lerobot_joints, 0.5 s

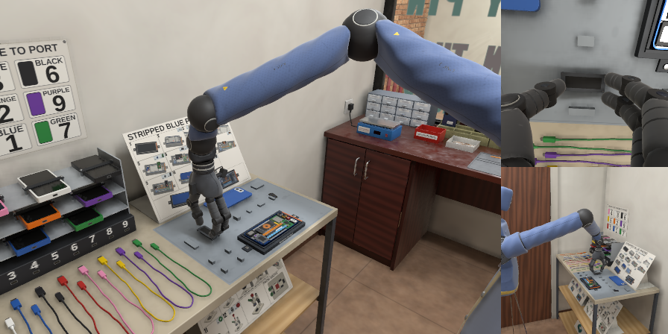R joints 114 4 -124 83 -61 27 -17, 834 91 41, 0 -1 -100, -99 -11 0, 53, tips 0 -39 177, 15 37 178, -15 37 178. Torso joints 569. Base. Camera 84 557 636, 69 -58 -42, -65 -76 -1
{"j1.pos": 113.8, "j2.pos": 3.5, "j3.pos": -123.9, "j4.pos": 83.2, "j5.pos": -60.8, "j6.pos": 27.1, "j7.pos": -16.6, "grip.pos": 35, "thumb_x.pos": 0.0, "thumb_y.pos": -38.6, "thumb_z.pos": 176.8, "index_x.pos": 15.2, "index_y.pos": 37.2, "index_z.pos": 178.1, "middle_x.pos": -15.2, "middle_y.pos": 36.9, "middle_z.pos": 178.1, "t1.pos": 569.3, "forward.pos": 0.0, "left.pos": 0.0, "turn_left.pos": 0.0}

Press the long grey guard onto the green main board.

{"j1.pos": 113.1, "j2.pos": 3.5, "j3.pos": -124.1, "j4.pos": 83.3, "j5.pos": -60.5, "j6.pos": 26.4, "j7.pos": -16.5, "grip.pos": 35, "thumb_x.pos": 0.0, "thumb_y.pos": -38.7, "thumb_z.pos": 176.8, "index_x.pos": 15.2, "index_y.pos": 37.3, "index_z.pos": 178.0, "middle_x.pos": -15.2, "middle_y.pos": 37.1, "middle_z.pos": 178.0, "t1.pos": 569.3, "forward.pos": 0.0, "left.pos": 0.0, "turn_left.pos": 0.0}
